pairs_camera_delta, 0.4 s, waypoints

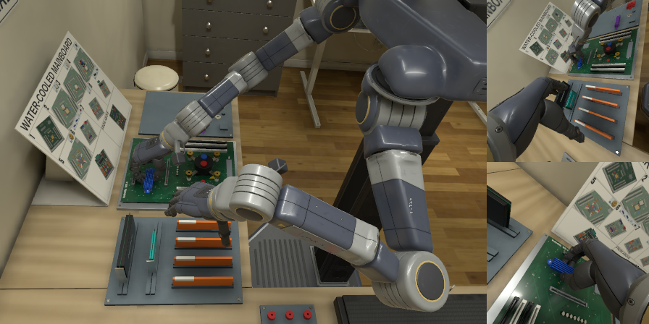R -257 43 1034, -13 70 71, -99 -7 -11, 15, tips 15 32 124, 25 61 125, 6 62 124, -10 43 56, -22 42 51. L -78 121 755, -11 69 72, 75 53 -40, 96, tips 15 12 123, 21 -106 124, 4 -106 125, -13 -107 122, -28 -104 102. Base. Camera 825, 10 -69 -72

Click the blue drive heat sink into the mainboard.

R: position x=-1 y=+5 z=+7 rotation rx=+0.4 ry=+0.7 rz=-0.4 grip=-15 thumb thumb_x=+10 thumb_y=+53 thumb_z=-36 index index_x=-7 index_y=-30 index_z=-15 middle middle_x=-1 middle_y=-26 middle_z=-15 ring ring_x=+0 ring_y=+0 ring_z=+0 little little_x=+0 little_y=+0 little_z=+0 | L: position x=-2 y=+1 z=+0 rotation rx=+0.0 ry=+0.1 rz=-0.1 | base forward=+0 left=+0 turn_left=+0.0
